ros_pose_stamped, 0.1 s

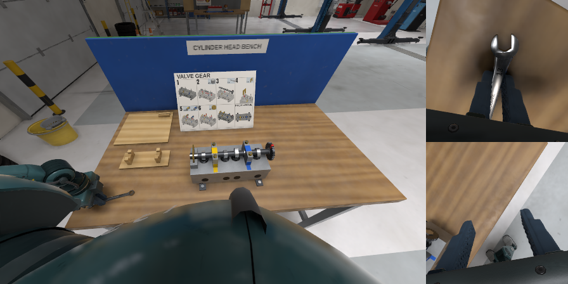R 376 -418 394, 28 -15 -95, -51 -86 -1, 58. L 222 471 12, 0 0 -100, 89 45 0, 14. Base. Head 10 49. Camera 106 14 572, 65 12 -75, 18 -98 0
right_pose: {position: {x: 0.3762, y: -0.4177, z: 0.3944}, orientation: {x: 0.952, y: -0.261, z: 0.156, w: 0.037}}
right_gripper: {position: 0.0585}
left_pose: {position: {x: 0.2223, y: 0.4710, z: 0.0120}, orientation: {x: -0.524, y: -0.852, z: 0.001, w: 0.001}}
left_gripper: {position: 0.0136}
base: {forward: 0.0000, left: 0.0000, turn_left: 0.000}
head: {pan: 0.177, tilt: 0.849}

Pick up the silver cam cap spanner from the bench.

left_pose: {position: {x: 0.2237, y: 0.4692, z: 0.0260}, orientation: {x: -0.524, y: -0.852, z: 0.002, w: 0.001}}
left_gripper: {position: 0.0000}
